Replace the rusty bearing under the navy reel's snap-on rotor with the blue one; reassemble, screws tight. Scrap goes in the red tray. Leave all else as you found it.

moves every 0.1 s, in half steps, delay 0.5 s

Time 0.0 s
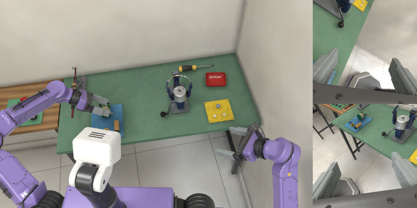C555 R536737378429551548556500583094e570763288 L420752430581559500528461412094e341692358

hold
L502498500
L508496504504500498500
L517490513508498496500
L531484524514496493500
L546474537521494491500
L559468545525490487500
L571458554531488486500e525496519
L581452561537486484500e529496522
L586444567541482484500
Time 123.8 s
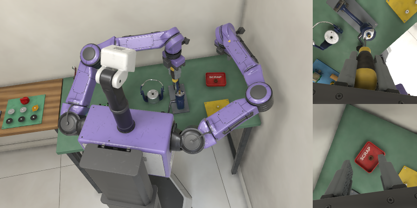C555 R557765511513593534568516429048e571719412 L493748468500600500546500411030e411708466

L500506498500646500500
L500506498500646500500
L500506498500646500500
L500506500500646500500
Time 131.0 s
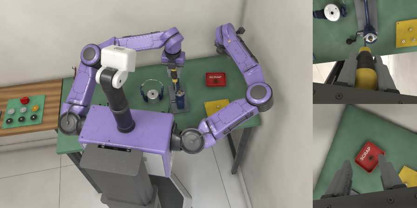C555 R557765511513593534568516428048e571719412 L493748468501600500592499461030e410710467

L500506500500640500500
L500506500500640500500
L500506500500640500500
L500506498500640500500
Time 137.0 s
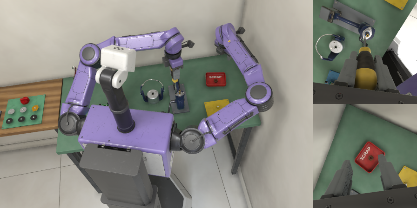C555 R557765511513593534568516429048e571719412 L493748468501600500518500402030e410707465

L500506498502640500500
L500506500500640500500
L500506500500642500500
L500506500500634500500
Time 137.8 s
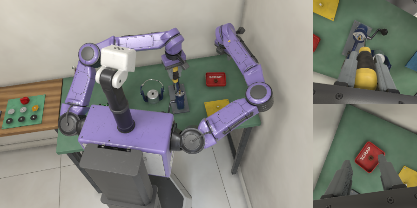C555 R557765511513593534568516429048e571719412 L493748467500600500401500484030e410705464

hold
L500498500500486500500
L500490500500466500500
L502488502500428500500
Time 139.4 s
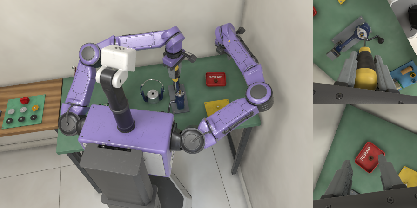C555 R557765511513593534568516428048e571719412 L494747468500600500453500412030e411706464

L498500500500358500500
L498500500500360500500
L498500498500360500500
L498500498500358502500
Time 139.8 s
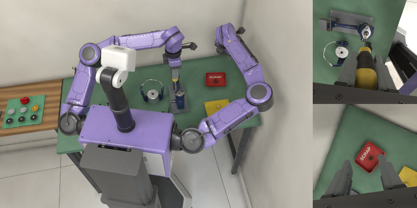C555 R557765511513593534568516429048e571719412 L493747468500600500532500405030e411707465

L498498498500358502500
L498498498500358500500
L498500498500360500500
L498500498500360500500
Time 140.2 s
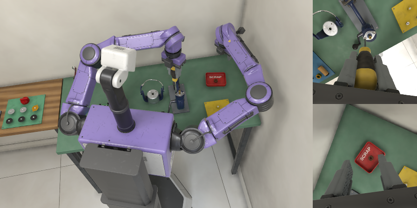C555 R557765511513593534568516428048e571719412 L493747468500600500591500458030e411709466

L498502498500364500500
L500508498500388500500
L500514498500426500500
L500512500500500500500
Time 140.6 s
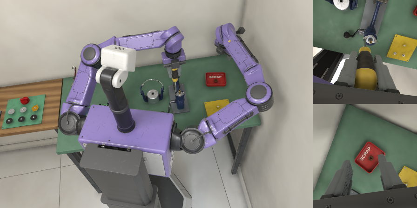C555 R557765511513593534568516428048e571719412 L493747468500600500593500538030e411710467

L500508502500568500500
L500506502500616500500
L500506502500636502500
L500506502500640502500
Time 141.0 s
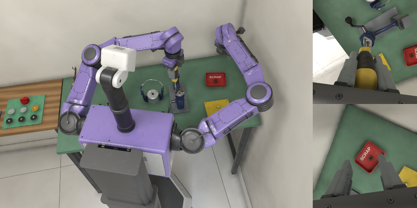C555 R557765511513593534568516428048e571719412 L493748468500600500544500590030e411713468

L500506502500642502500
L500506502500642500500
L500506502500642500500
L500506502500642500500
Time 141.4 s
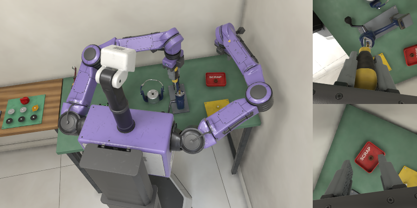C555 R557765511513593534568516429048e571719412 L493748468501600500571500571030e411712468

L502506500500642502500
L502506500502642502500
L502506500502642500500
L500506500500642500500
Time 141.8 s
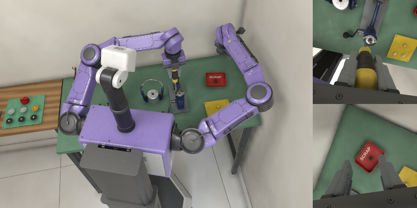C555 R557765511513593534568516429048e571719412 L493749468501600500600499498030e410710467

L500506500500642500500
L500506500500642500500
L502506500500642500500
L500506500500642500500
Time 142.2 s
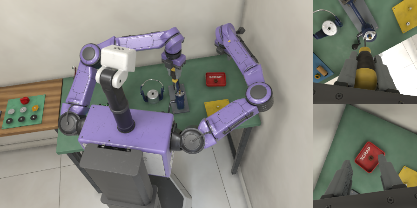C555 R557765511513593534568516428048e571719412 L493749468500600500568500427030e411708466

L500506500500642500500
L500506498500644500500
L500506498502638500500
L500506498502602500500
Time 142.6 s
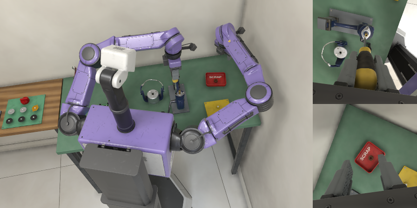C555 R557765511513593534568516429048e571719412 L493749468500600500495500400030e410707465

hold
hold
hold
hold
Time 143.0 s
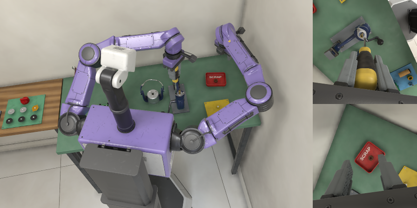C555 R557765511513593534568516429048e571719412 L493749468500600499426500433030e410706464

L500502502500496500500
L500496502500484500500
L500474502500476500500
L504450500500472500500
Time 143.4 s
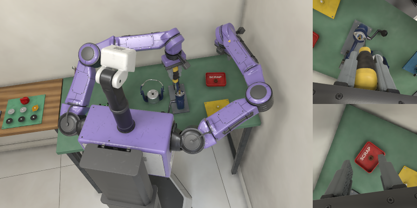C555 R557765511513593534568516429048e571719412 L493749467500600500409500460030e410705464

L518438501500466500500
L536448502500458500500
L548478505500454500500
L552508507500454500500
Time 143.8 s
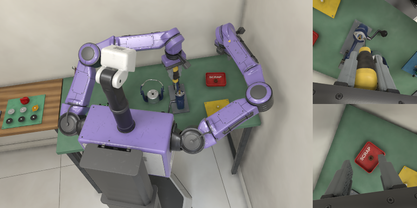C555 R557765511513593534568516428048e571719412 L493748468500600500412500453030e410705464

L536530506500460500500
L518538503500460500500
L504528502502434500500
L498516502502400500500
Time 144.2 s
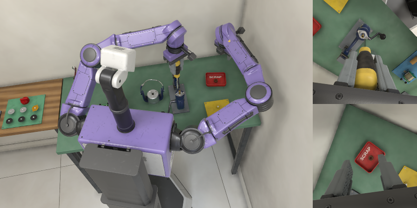C555 R557764511513593534568516428048e571719412 L498739468500600500424500435030e417702459

L498502502502372500500
L500500500500362500500
L500500500500358500500
L498500500500358500500
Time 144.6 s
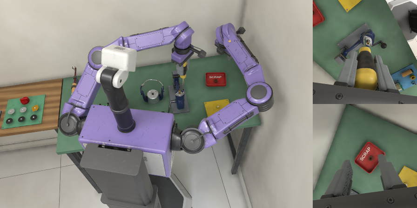C555 R557765511513593534568516428048e571719412 L503745469500600499444499417030e421705458

L498500500500358500500
L496498500500358500500
L498500500500358500500
L498498500500358500500
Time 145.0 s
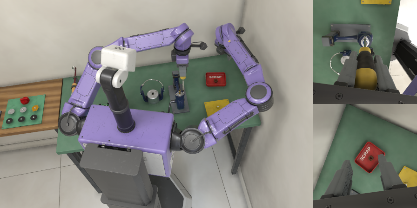C555 R557765511513593534568516429048e571719412 L503745469500600500516500401030e421706459

L498500500500358500500
L498498498500358500500
L498500498500356500500
L498500498500356500500
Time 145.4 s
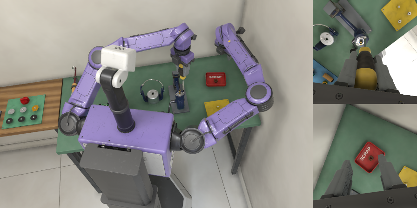C555 R557765511513593534568516428048e571719412 L502745469500600500583500444030e421707460

L498500498500358500500e501516510
L498500498500358500500
L500500498500358500500
L500500498500358500500
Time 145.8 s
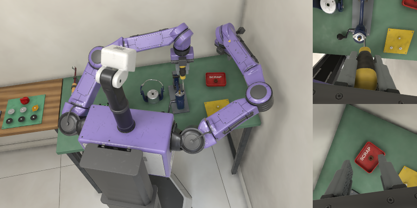C555 R557765511513593534568516428048e571719412 L502745469500600500597500523030e420708461

L500498498498358500500
L500500498498364500500
L500508498498402500500
L500516500
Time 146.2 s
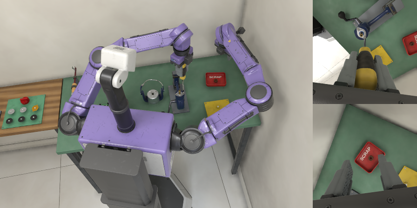C555 R557765511513593534568516428048e571719412 L502745469500600500549500587030e421711462

L500520500
L498518500500504500500
L498512500500546500500
L498508500500590500500
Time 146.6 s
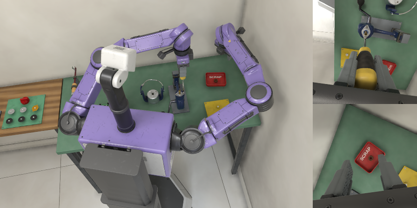C555 R557765511513593534568516428048e571719412 L502745469500600500475500597030e421713463

L500506500500626500500
L500506502500640502500
L500506502500646502500
L500506502500646502500
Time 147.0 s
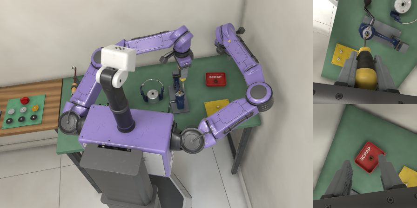C555 R557765511513593534568516429048e571719412 L502748469500600500473500596030e421714465

L500506502500646500500
L500506502500646500500
L500506502500646500500
L500506502500646500500
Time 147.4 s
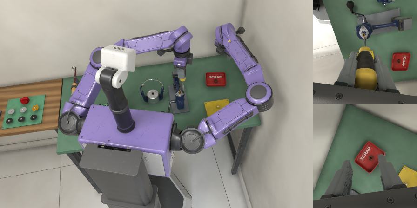C555 R557765511513593534568516429048e571719412 L502748469500600500546500589030e420712464

L502506502500644500500
L502506502500644500500
L502506500500646500500
L502506500500646500500
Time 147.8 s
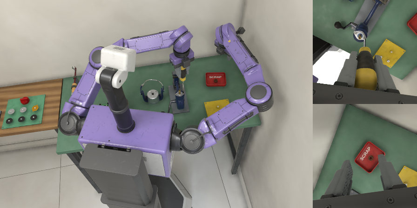C555 R557765511513593534568516429048e571719412 L502748469501600500597500526030e420711463

L502506500502646500500
L502506500500646500500
L502506500500646500500
L502506500500646500500
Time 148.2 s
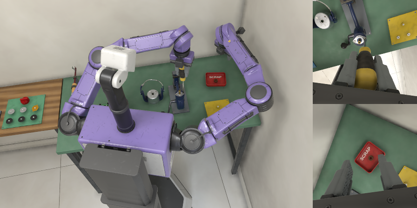C555 R557765511513593534568516429048e571719412 L502748469500600499585499447030e420709462

L500506498500646500500
L500506498500646500500
L500506498500646500500
L500506498500646500500
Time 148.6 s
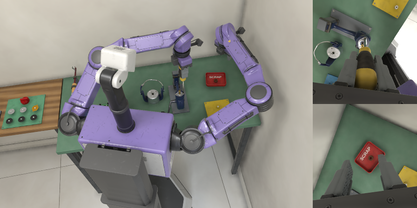C555 R557765511513593534568516429048e571719412 L502748469500600500518500402030e420708461

L500506498500646500500
L500506498500646500500
L498506500500646500500
L498506500500638500500
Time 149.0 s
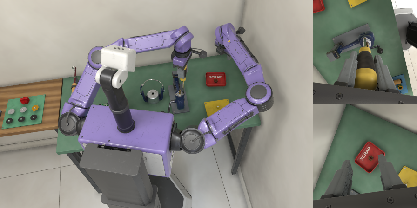C555 R557765511513593534568516429048e571719412 L503748469500600500439500421030e420707460

L498506500500600500500
hold
hold
hold
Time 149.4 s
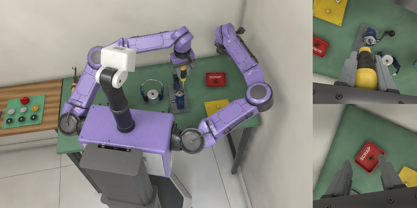C555 R557765511513593534568516429048e571719412 L502748468500600500400500491030e420706460

hold
L500498502498486502500
L502490502498466502500
L502488502498428500500
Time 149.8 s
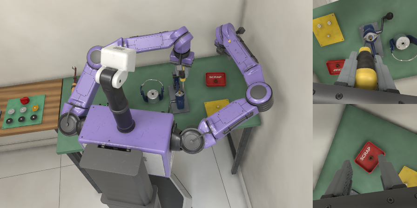C555 R557765511513593534568516429048e571719412 L502748468501600500406500534030e419706460

L500490500500394500500
L500496498502370500500
L500500500500362500500
L500500502500360500500
L500500502500360500500
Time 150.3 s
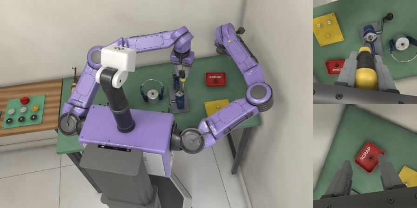C555 R557765511513593534568516428048e571719412 L502748469500600499403500524030e420706459

L500498502500358500500
L500498500500358500500
L500498500500358500500
L498500500500360500500
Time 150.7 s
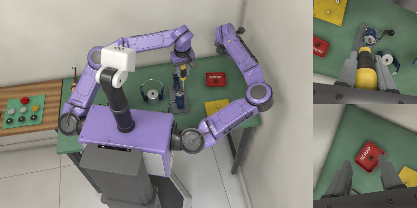C555 R557765511513593534568516429048e571719412 L503747469500600500411500454030e420706459

L498500502500360500500
L498500502500360500500
L498500500500358500500
L498500500500358500500
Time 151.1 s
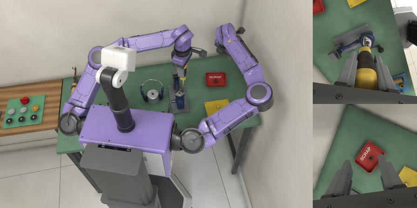C555 R557765511513593534568516429048e571719412 L503747469500600500473500404030e420707460

L498500500500358500500
L498498500500360500500
L498498500500358502500
L498500498500358502500
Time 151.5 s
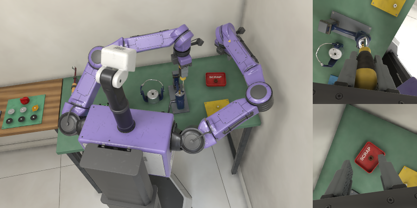C555 R557765511513593534568516429048e571719412 L502747469500600500551500414030e420708461

L498500498500358500500
L498500498500360500500
L498498498500360500500
L498500498498364500500
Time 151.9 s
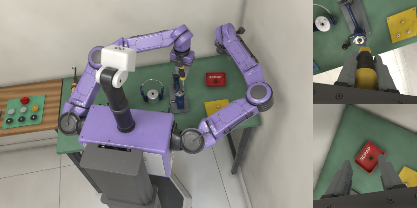C555 R557765511513593534568516428048e571719412 L502747469500600500598500478030e420709461

L500508498500388500500
L500516498500428500500
L500516500500502500500
L498508502500570500500
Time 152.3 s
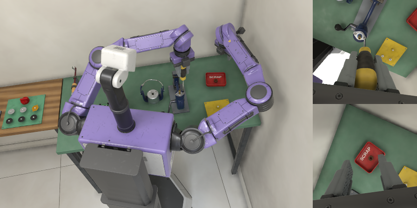C555 R557765511513593534568516428048e571719412 L502747469500600500583500556030e420710462

L500506502500620500500
L500506502500640500500
L502506502500646502500
L502506502500646500500
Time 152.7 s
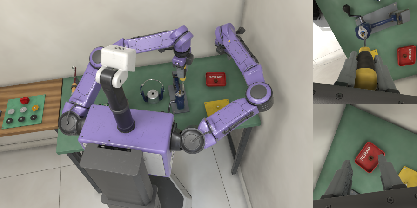C555 R557765511513593534568516428048e571719412 L502748469500600500537500593030e420712463

L502506502500646500500
L500504502500636500500
L500498500500584500500
L500490500500522500500
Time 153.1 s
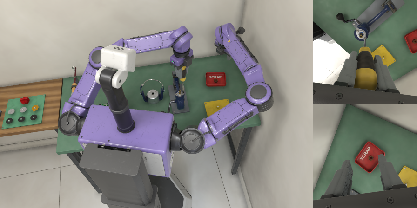C555 R557765511513593534568516429048e571719412 L502748469500600500584500554030e420710463

L500488500500454500500
L498490500500414500500
L498496498500390500500
L498500498500384502500
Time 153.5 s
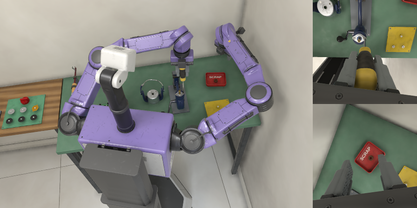C555 R557765511513593534568516429048e571719412 L502748469500600500597500477030e420709462

L500500500500382500500
L500500500500382500500
L498498498500380500500
L498500498500384500500
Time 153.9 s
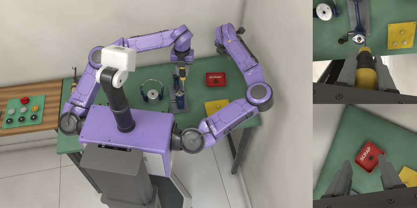C555 R557765511513593534568516428048e571719412 L502747469500600500600500500030e420709462

L498506498500404500500
L500514498500436500500
L500514500500502500500
L500510502498566500500
